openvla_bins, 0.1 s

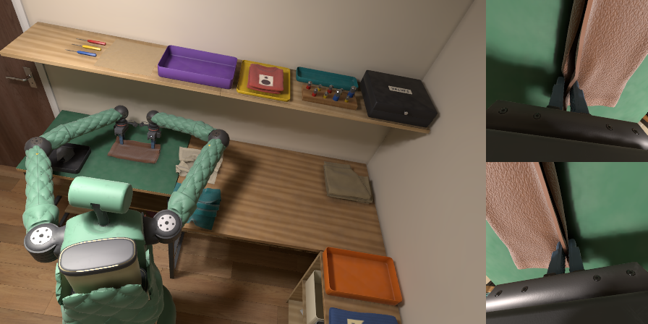R -582 -103 2069, -17 82 55, 6 -55 83, 8. L -779 -131 2057, -17 82 55, -6 55 -84, 12. Base. Camera 1547, 15 -67 -73

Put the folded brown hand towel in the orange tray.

128 128 122 128 128 128 12 129 128 123 130 128 129 9 128 128 128
